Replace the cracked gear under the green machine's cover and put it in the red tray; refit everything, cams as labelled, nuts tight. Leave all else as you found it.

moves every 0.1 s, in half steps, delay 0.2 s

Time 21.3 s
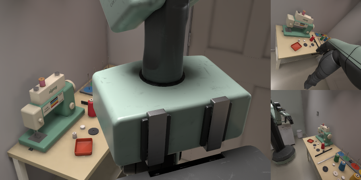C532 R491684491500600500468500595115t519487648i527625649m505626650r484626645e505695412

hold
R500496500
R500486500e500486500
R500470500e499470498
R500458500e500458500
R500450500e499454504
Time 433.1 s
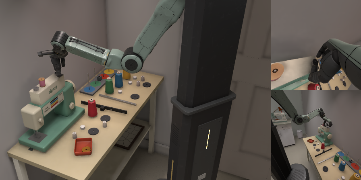C532 R399701606500600500464500593023t523527629i523585631m508553590r487548579e497663566

R517432493499494498500t497490515i498510514
R540446480499478498500t499491514i499507514
R562462469500464500500t502491510i500509510
R575468463500456500500t502491505i500510505
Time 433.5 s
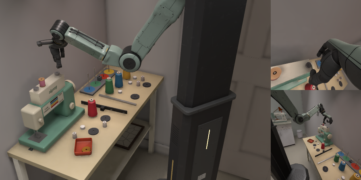C532 R401687605500600500462500592039t519517639i520596640m508553590r487548579e496662567

R584470460499454498500t502490502i500509501
R587472457499452498500t502493500
R587474455499452498500t501496500
R587474455499452498500t498499500
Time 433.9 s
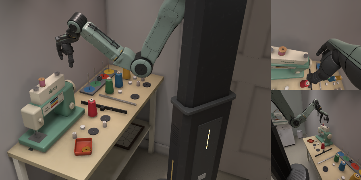C532 R416679597500600500435499576056t521505649i519608650m508553590r487548579e510669565

R587472457498452499500
R562480469498466499500
hold
R501502498
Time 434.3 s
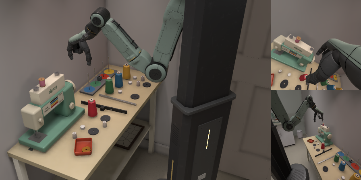C532 R435672587499600501412499548061t520501649i519610650m508553590r487548579e527674563

R496502501499498498500
hold
R502500499
hold
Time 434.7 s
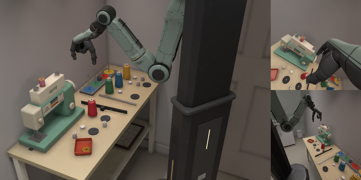C532 R438672586500600500409499542061t520502649i519610650m508553590r487548579e528674563

hold
hold
hold
hold
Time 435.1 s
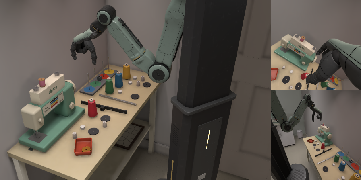C532 R439672586500600500409500542061t520502649i519610650m508553590r487548579e528674563

hold
hold
hold
hold
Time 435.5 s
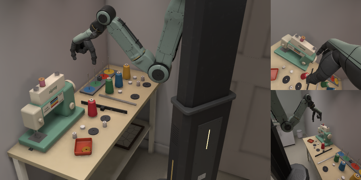C532 R439672586500600500409500542061t520502649i519610650m508553590r487548579e528674563

hold
hold
hold
hold
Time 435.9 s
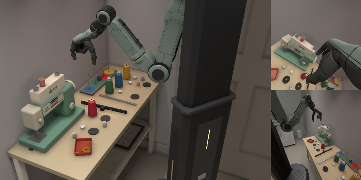C532 R439672586500600500409500542061t520502649i519610650m508553590r487548579e528674563

hold
hold
hold
hold
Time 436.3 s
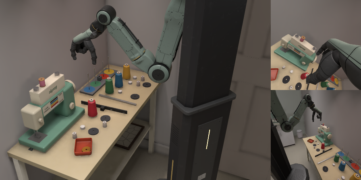C532 R439672586500600500409500542061t520502649i519610650m508553590r487548579e528674563

done
